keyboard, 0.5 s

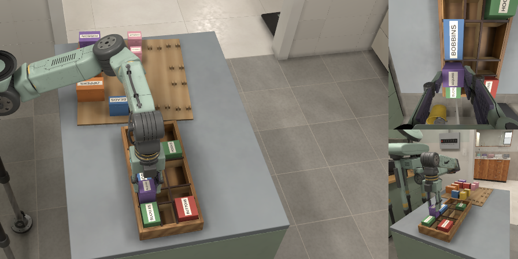R -37 1142 758, 0 100 0, 97 0 23, 43. Base. Camera 2136, 6 76 64, 100 -8 0

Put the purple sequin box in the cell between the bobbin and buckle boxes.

> f16 w1 x8
